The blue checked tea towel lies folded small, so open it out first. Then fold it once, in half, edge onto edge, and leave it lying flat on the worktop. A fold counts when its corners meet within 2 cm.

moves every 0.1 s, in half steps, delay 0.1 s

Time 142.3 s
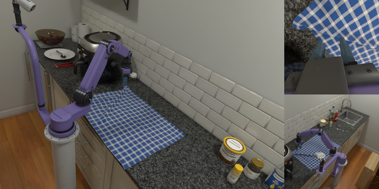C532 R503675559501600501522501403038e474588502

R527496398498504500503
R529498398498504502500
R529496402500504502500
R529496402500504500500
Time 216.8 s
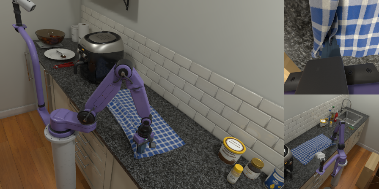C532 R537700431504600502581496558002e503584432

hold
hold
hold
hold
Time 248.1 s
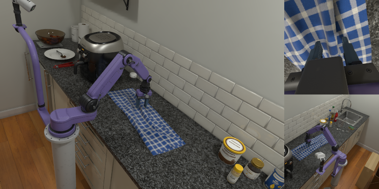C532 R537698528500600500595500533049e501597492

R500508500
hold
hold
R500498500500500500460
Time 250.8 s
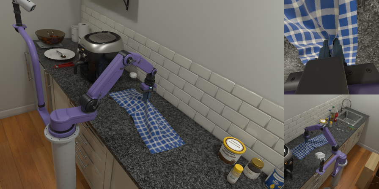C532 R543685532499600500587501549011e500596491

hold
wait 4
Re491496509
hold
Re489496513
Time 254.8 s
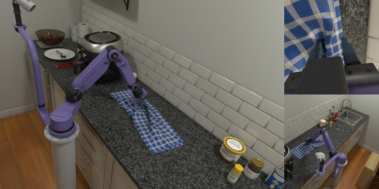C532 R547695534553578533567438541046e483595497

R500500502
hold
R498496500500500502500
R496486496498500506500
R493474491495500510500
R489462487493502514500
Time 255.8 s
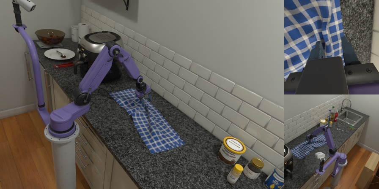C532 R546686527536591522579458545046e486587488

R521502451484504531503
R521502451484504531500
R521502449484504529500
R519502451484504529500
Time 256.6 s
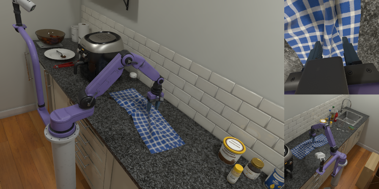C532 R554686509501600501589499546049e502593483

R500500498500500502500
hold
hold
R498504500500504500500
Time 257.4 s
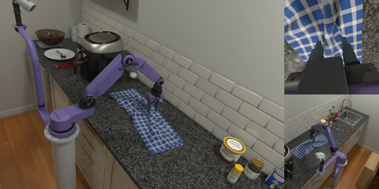C532 R553688508500600500593500536039e503594483

R492522493500526500500
R492528495500520500500
R496534498500512500500
R498534498500506500500
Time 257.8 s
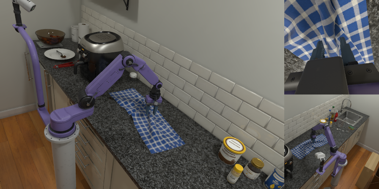C532 R552694507500600500598500519039e503595483

R498532498
R500524500
R502514500
hold
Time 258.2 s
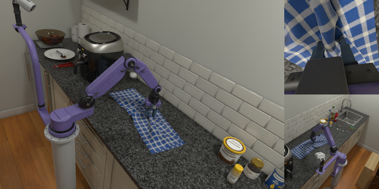C532 R551700506500600500598500517039e506598485

R500502500500500500497
hold
hold
R500500500500500500496
hold
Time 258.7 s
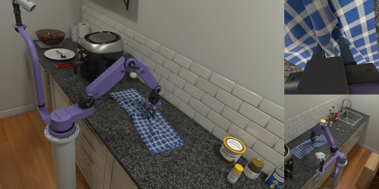C532 R552700506500600500598500517036e506598485

R500502500500500500503
hold
hold
hold
hold
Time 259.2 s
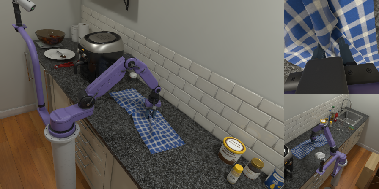C532 R552700506500600500598500517038e506598485

R500504500
R500506500
R500506500500500500511
R504506502
R508506503500500500512
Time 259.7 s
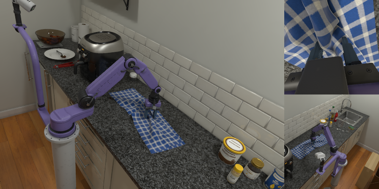C532 R552700506500600500598500517048e506598485

R512508503
R512508501500500500512
R514506501
R512508501500500500511
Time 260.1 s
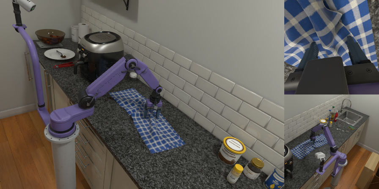C532 R554700507500600500598499517071e507599485

R514508501
R514508501500500500512
R514508501
R510508501
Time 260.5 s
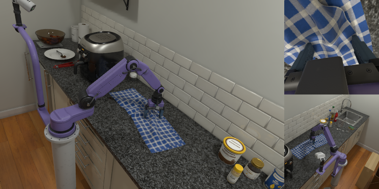C532 R557700507500600500598500517094e509601485

R508508501
hold
hold
hold
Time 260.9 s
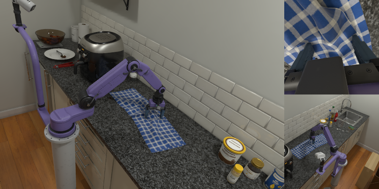C532 R558700508500600500598500517093e510602485

R500498500
R498486502500498500492
R493468516500494500500
R486454531500488500476
R476452553498480500500
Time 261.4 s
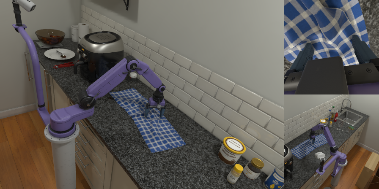C532 R558697509500600500598500519093e508600485

R470456566498476500489
R461472576500476500500
R459486575500480500490
R459494577500482500500
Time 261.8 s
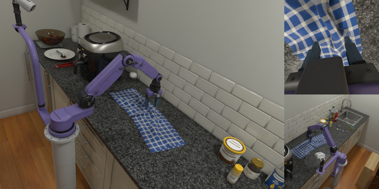C532 R551688522500600500594500535058e501597491

R461500572500482500495
R468502554502486500500
R480500535502492500500
R491500517500496500500
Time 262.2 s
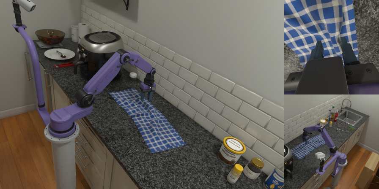C532 R542687537500600500588500547044e497598499

hold
R500500500
hold
R502500498500500500509
R505504490500496500500
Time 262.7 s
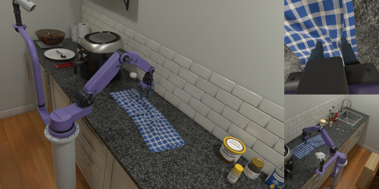C532 R541687540500600500587500549044e496599500

R509510481500494500526
R514516469502490500500
R516524463502488502514
R512532473500490502500
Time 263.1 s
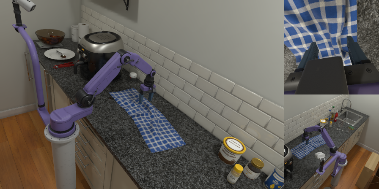C532 R543690535500600501584500554074e498599498

R505536486500494500500
R502528494
R502518496500500500486
R494510496
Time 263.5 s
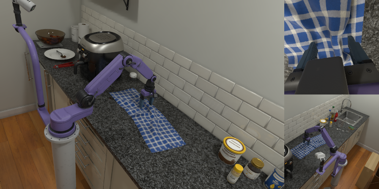C532 R545697532500600501582500557074e501601497

R488504493500500500473
R486500493
R489500491500500500473
R489500491
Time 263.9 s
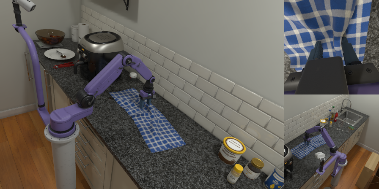C532 R542698530500600501582500557034e500599497

R489500491
hold
hold
hold
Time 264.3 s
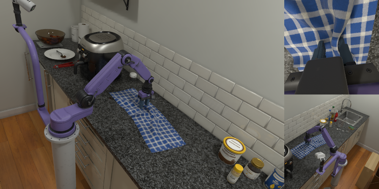C532 R541698529500600501582500557034e499598496

R502492502500500500505
R506484502500500500512
R514476497500504500500
R525470488500508500500
R536472478500510500500
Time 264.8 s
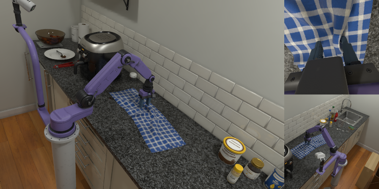C532 R542694529500600501583500556046e499598495

R542480471500514500500
R544492465500516500500
R542500465498514500500
R532502474500510500500
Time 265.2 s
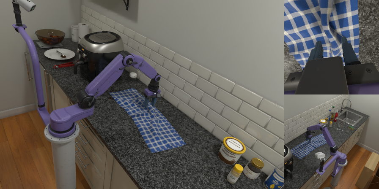C532 R551690523500600501588500548046e503598491

R521502483500508500500
R511500491
hold
R500500500
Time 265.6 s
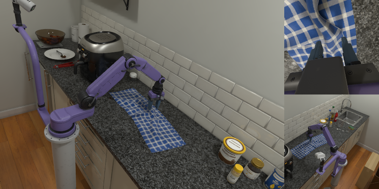C532 R556690519500600500591500542046e506599489

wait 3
R498504498500506500500
R496508496500514500500
R496516494500520500500
R495526492500522500500
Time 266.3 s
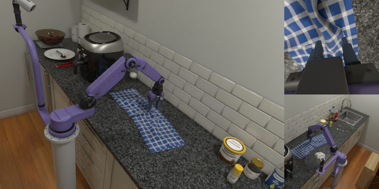C532 R556691518500600500593500538046e506599489

R496534494500516500500
R498536498500510500500
R500528500
R500516500
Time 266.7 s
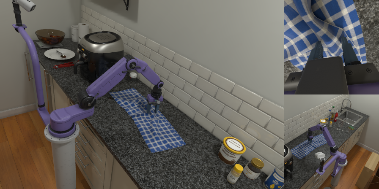C532 R555699517500600500597500525046e508602490

R500508498
hold
hold
hold
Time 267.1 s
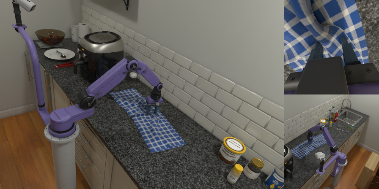C532 R555700517500600500597500525046e508603490

R500502500
R500506500
R500510500
R498512500
R500512500500500500510
R506510502
R510510503500500500519
R510510503
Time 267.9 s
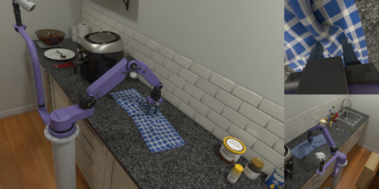C532 R556700517501600501597499525054e509603490

R508510503500500502511
R510510503
R510508501498500500510
R510508501
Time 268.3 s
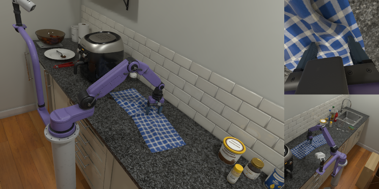C532 R558700518500600501597500525074e510605490

R508510503
hold
hold
hold
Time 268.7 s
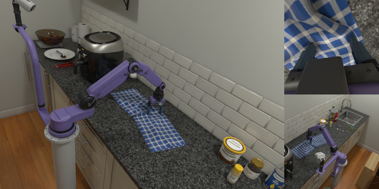C532 R560700518501600500597499525083e511606490

R498498502
R496486504500498502490
R487466513500492500500
R476452526500484500470
R463460542500476500500
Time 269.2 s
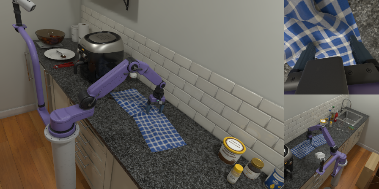C532 R558697519500600500596500528077e509604490

R461474548500472500493
R469488542500476500500
R480498531500484500500
R489502517
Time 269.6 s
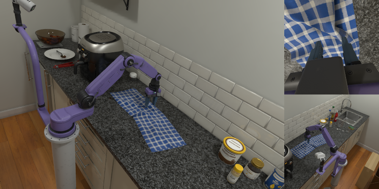C532 R551690528500600500589500545046e503600494

hold
hold
hold
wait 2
R502500498
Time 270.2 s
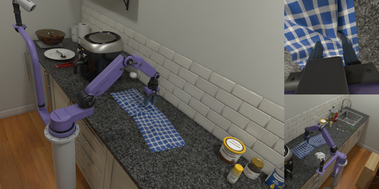C532 R549691530500600500588500548046e502600495

hold
hold
hold
R500502500500504500500
R500504500500512500500
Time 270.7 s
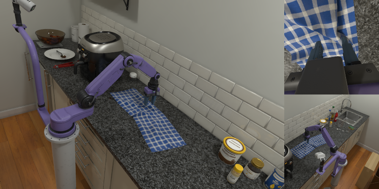C532 R550691530500600500588500547046e502600495

R502506498500522500500
R502508498500528500503
R502508498500532500500
R502510498500534500500
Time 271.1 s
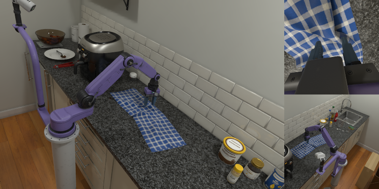C532 R550692530500600500596500528049e503601495

R502514498500530500500
R502518498500526500500
R502524500500518500500
R500530500
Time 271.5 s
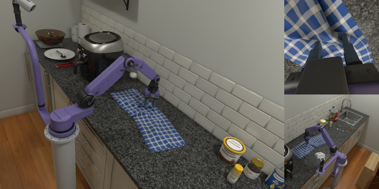C532 R551696529500600500600500509049e504602496

R500524500500502500500
R500516500
R500508500
hold
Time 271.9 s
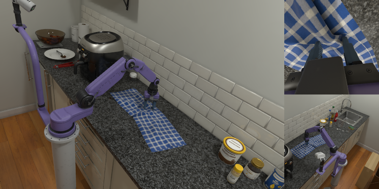C532 R551700529500600500600500507049e505605497

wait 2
R500504500
R500506500
R500508500
R502508500500500500510
R506508498
R508506499500500500518
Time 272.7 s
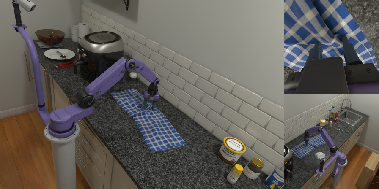C532 R551700530500600500600500508049e505605497

R510506499
R512508501500500500528
R508508501
R506508500
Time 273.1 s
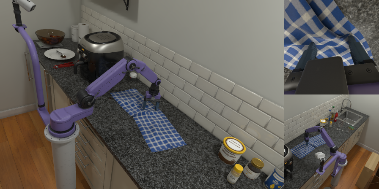C532 R553700530500600501600500507077e507606497

hold
hold
hold
R502498498
R500488500500498500496
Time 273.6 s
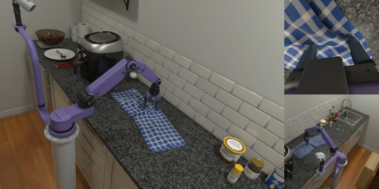C532 R554700530500600501600500507077e507607497

R496474506500492500500
R489464509500484500486
R483464515500474500500
R477470519500468500478
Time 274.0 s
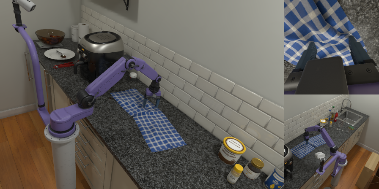C532 R552694531500600501599500516071e505604496

R476480524500468500500
R476490528500466500493
R478496529500466500500
R480498529500470500500
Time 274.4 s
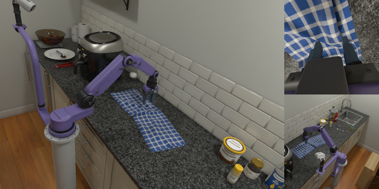C532 R547691536500600501591500541048e501602498

R484500523500478500500
R491500515500484500500
R495500508
R498502502500498500497
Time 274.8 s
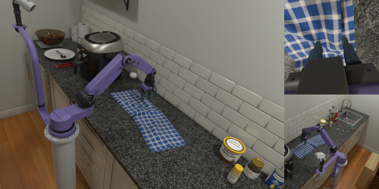C532 R544690541500600500583500555048e499602501

R500502500
hold
hold
hold
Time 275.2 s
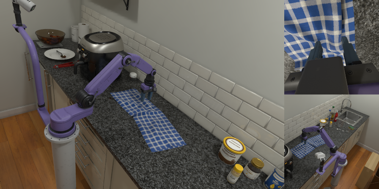C532 R544691541500600500583500555045e499602501

hold
hold
R485498511500500500504
R466494524500498500512
R441490542500494500500
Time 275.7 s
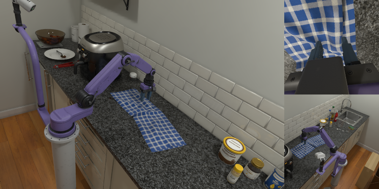C532 R541690543500600500583500555045e499602501

R422488553500494500520
R412490558498494500500
R414492556498494500507
R416502553
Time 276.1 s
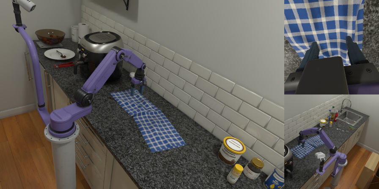C532 R524688554500600500581500559073e489599507

R421510547500498500505
R423514541
R429516537
R444514528
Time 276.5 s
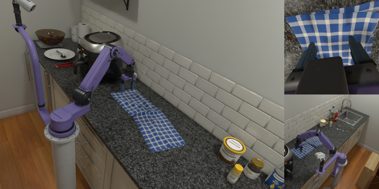C532 R507690564500600500580500560077e479598513

R463508520
R483504511
R494502504502500500503
R500500500
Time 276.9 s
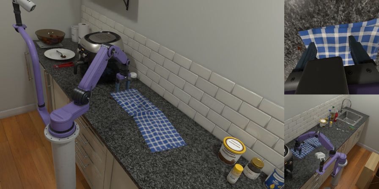C532 R500692568500600500580500560077e474599516

hold
hold
hold
hold
R494502496498500500491
